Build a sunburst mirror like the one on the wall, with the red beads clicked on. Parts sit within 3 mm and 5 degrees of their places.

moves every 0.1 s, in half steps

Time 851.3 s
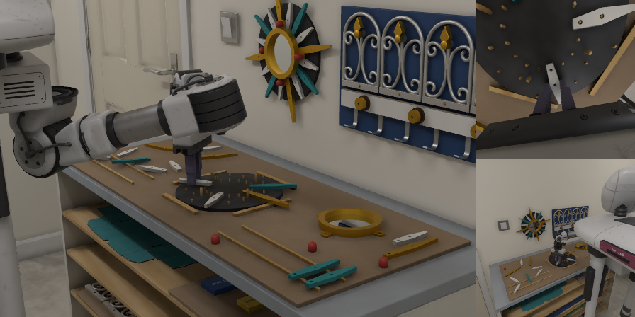C517 R471642650500600500461500408018e488576563

R500508500
R500504500
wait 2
R500504500500500500510
R500504500500500500507
hold
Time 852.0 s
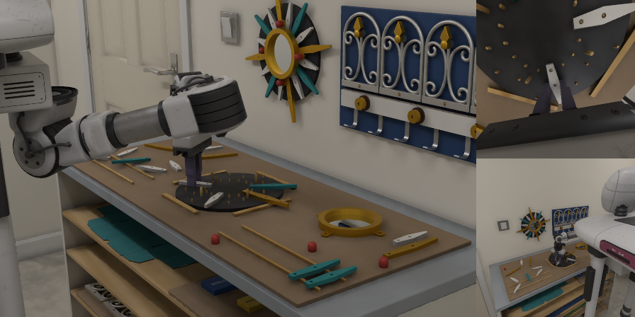C517 R471643650500600500461500408026e488576563

hold
hold
hold
R500494500
R500480500
R495464507
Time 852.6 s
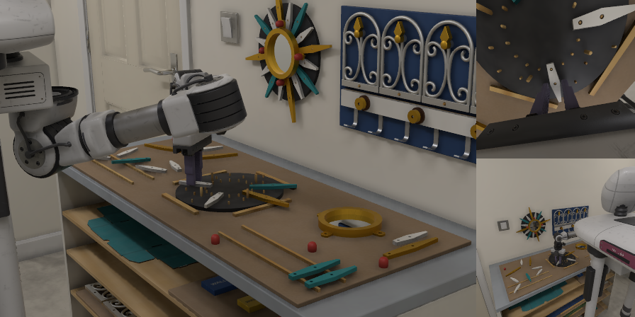C517 R470641650500600500461500408025e488576562

R486454516
R471456535500498500497
R453466558
R438478571500498500500
R433488577500498500500e507488602
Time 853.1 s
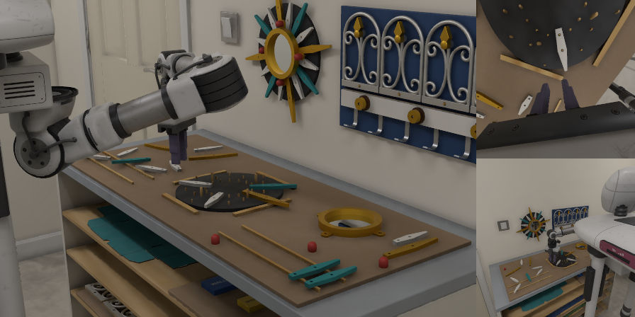C517 R460632664501600500462500408022e488569576

R433496577500496500500
R435502578
R436508576502496501500
R440518572
R453524558
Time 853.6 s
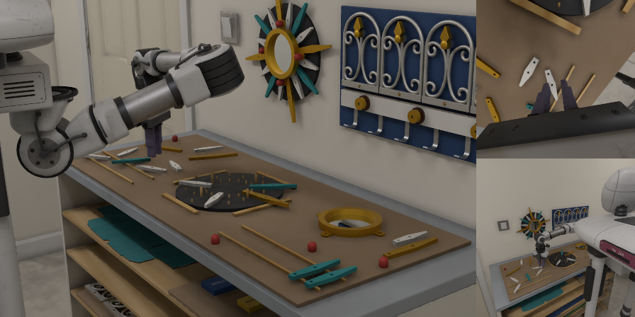C517 R443634684500600500465500406022e487567603

R469524536500498500500
R484518517
hold
hold
R500500500
hold
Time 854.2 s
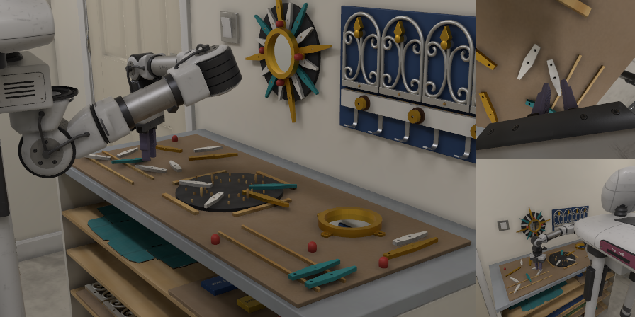C517 R440637687500600500465500406022e486569610

hold
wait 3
R500506500502498505509
R501512498503496508500
R503520499504496511500
R503524499506496511500
